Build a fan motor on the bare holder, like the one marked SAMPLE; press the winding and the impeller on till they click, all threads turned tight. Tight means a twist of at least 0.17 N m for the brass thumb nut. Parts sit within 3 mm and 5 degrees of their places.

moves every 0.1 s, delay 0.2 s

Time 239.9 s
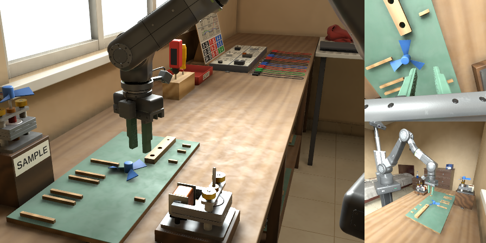C520 R473597463501600500578499437031e536477434

R495505505
R500501501
hold
hold
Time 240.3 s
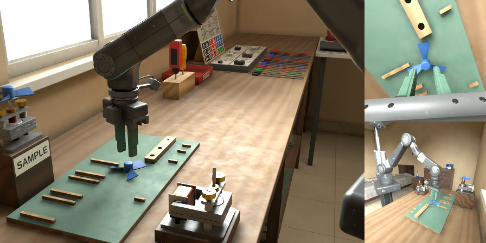C520 R466603471500600500574500432031e530485439

hold
hold
hold
R502498500
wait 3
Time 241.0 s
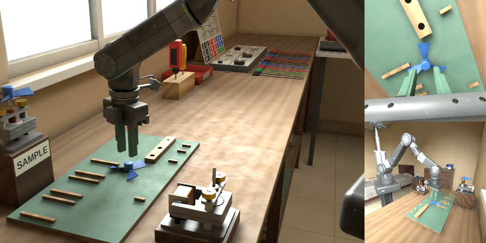C520 R466603471500600500574500432031e530485439

R502513500
R502524500
R502522500
R501511500
hold
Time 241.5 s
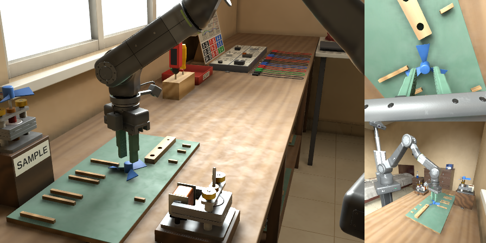C520 R467608471500600500574500432031e528488439

R501500500
R501499500500500500469
hold
hold
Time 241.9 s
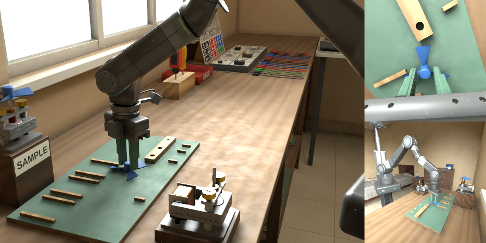C520 R467611470500600500574500432031e527489439

hold
hold
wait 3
R502487499
R504473497500497500500
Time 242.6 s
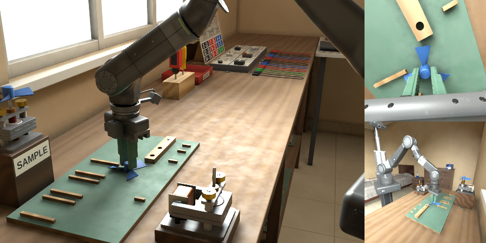C520 R467611470500600500574500432020e527489439

R510461489500489500500
R517457481500481500500
R524459473500474500500
R528465468500469500500
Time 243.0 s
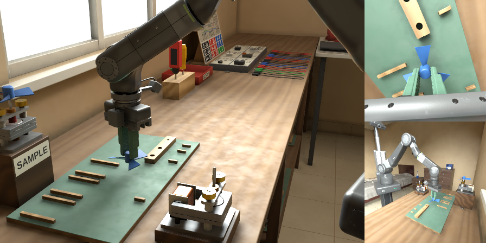C520 R468602468500600500578500438020e532482437

R530470464500466500500
R531474462500464499500
R533477461500463499500
R533480461499462499500
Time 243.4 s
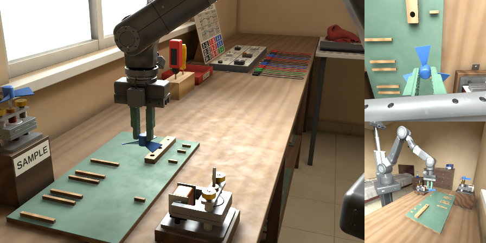C520 R479586455499600501598501478020e545467429

R534483461499462499500
R534485460500462500500
R534486460500461500500
R533488460500461499500
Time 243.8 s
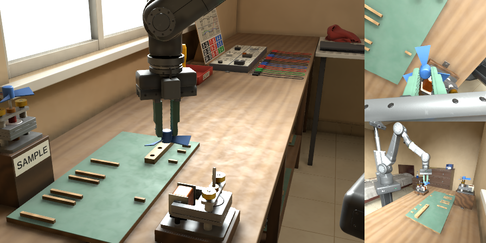C520 R493577438500600500594500534020e560457420

R533492461499462499500
R532495463499464500500
R523501473499474500500
R513505485500485499500
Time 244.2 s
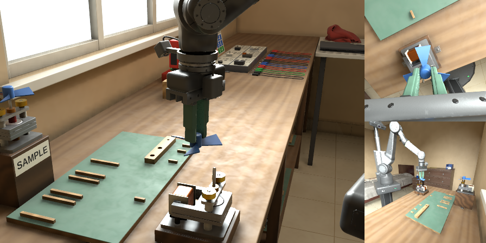C520 R507572420500600500559500581020e574450413

R505505495500494499500
hold
hold
hold
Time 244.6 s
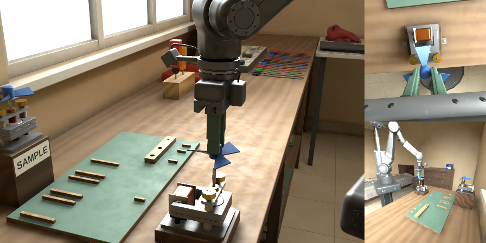C520 R513574412500600500535500594020e578449410

hold
hold
R500500501
hold
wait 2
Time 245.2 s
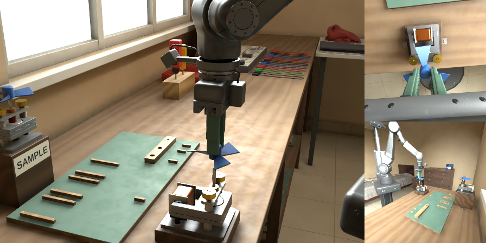C520 R513574412500600500536500593020e577449410

R501506501499499500500
R501512501499498500500
R501510501
R501506501
R501505501
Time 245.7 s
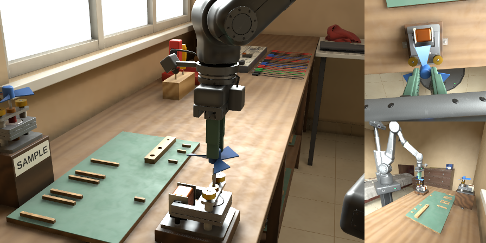C520 R513577412500600499534500594020e575449410

R501507501
hold
R501501500
hold
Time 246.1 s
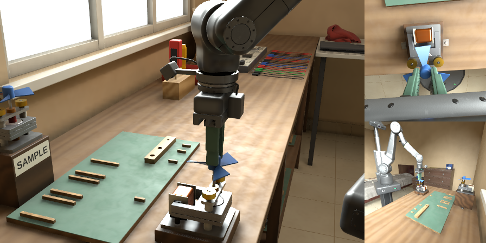C520 R513580412500600499534500594020e573450409

hold
R501503501
R501507501
R501509501
R501509500
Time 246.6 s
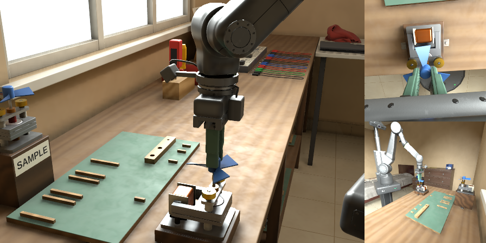C520 R513581412500600499534500594020e572451409

R501511500
R501514500
R501514500
hold
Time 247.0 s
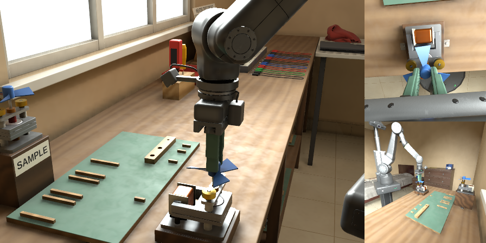C520 R513582412500600500534500594020e570451409

hold
R502507500
R502501500
R501497501
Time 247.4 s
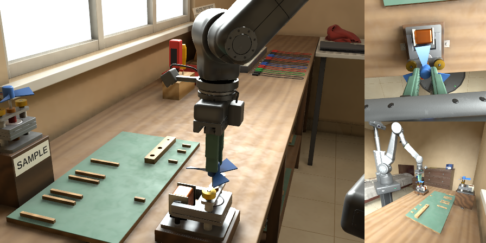C520 R513582412500600500534500594020e570452409

R501494501
hold
hold
R501497500
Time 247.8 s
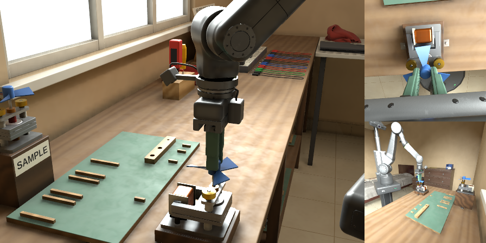C520 R513581412500600499534500594020e572451409

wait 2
R501501500
R501504500
R501504501
hold
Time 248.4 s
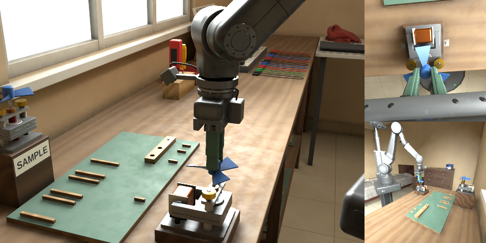C520 R513582412500600499534500594020e571451409

hold
R501501500500500500510
R501501500500500500508
hold
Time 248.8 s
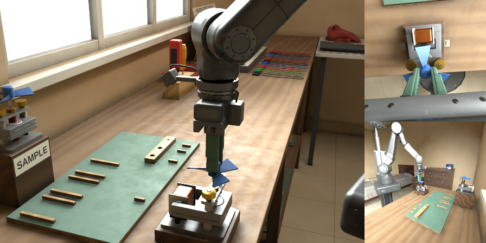C520 R513582412500600499534501594020e571451409

hold
R501500501
hold
hold
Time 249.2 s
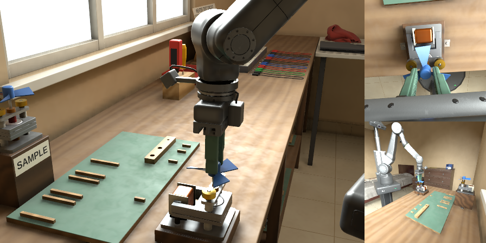C520 R513583412500600499534501594028e571451409

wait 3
R501487501
R501474501
R501468500
R501469500
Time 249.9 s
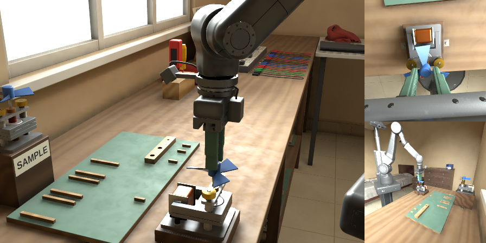C520 R513579412500600499534501594028e572451409

R501469500
R501472501
R501482501
hold
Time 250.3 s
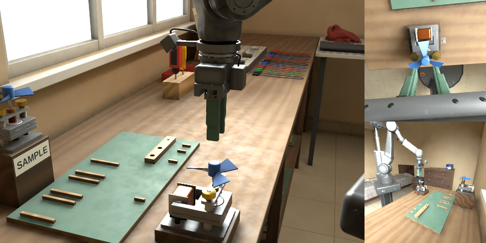C520 R513565412500600499534501594028e582447411

hold
hold
hold
hold
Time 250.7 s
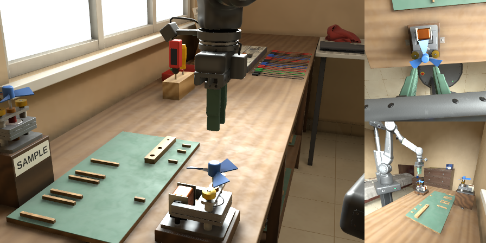C520 R513563412500600499534501594028e585446412

hold
hold
hold
hold
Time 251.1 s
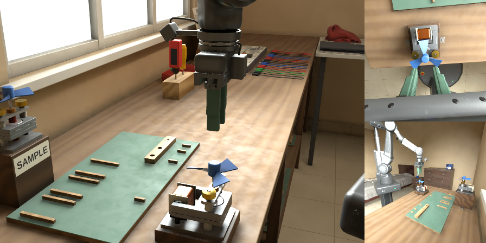C520 R513563412500600499534501594028e585446412

hold
hold
hold
hold
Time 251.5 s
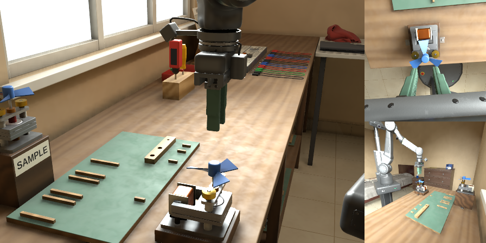C520 R513563412500600499534501594028e585446412

done
